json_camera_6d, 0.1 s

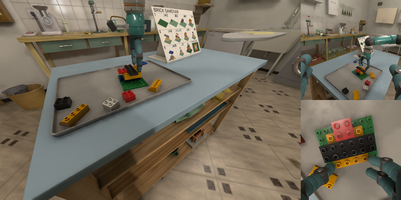R -47 -138 382, -2 77 64, -22 -63 75, 54, tips 0 -36 146, 12 37 147, -12 33 147. L -319 -111 -113, 29 -53 79, 96 14 -25, 126, tips 0 75 145, 12 -74 147, -12 -74 147. Base. Head -46 38. Camera 979, 0 -79 -61
{"right": {"position": [-0.047, -0.138, 0.382], "rotation": [-0.976, 0.122, -0.180, -0.216, -0.627, 0.748], "gripper": 0.054, "thumb": [0.000, -0.036, 0.146], "index": [0.012, 0.037, 0.147], "middle": [-0.012, 0.033, 0.147]}, "left": {"position": [-0.319, -0.111, -0.113], "rotation": [-0.023, -0.834, -0.551, 0.957, 0.142, -0.255], "gripper": 0.126, "thumb": [0.000, 0.075, 0.145], "index": [0.012, -0.074, 0.147], "middle": [-0.012, -0.074, 0.147]}, "base": [0.000, 0.000, 0.000], "head": [-0.801, 0.662]}

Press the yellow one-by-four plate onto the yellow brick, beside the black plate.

{"right": {"position": [-0.047, -0.146, 0.377], "rotation": [-0.983, 0.101, -0.153, -0.182, -0.632, 0.754], "gripper": 0.078, "thumb": [0.000, -0.050, 0.146], "index": [0.012, 0.045, 0.147], "middle": [-0.012, 0.045, 0.146]}, "left": {"position": [-0.319, -0.111, -0.113], "rotation": [-0.023, -0.834, -0.552, 0.957, 0.142, -0.255], "gripper": 0.126, "thumb": [0.000, 0.075, 0.145], "index": [0.012, -0.074, 0.147], "middle": [-0.012, -0.074, 0.147]}, "base": [0.000, 0.000, 0.000], "head": [-0.801, 0.662]}
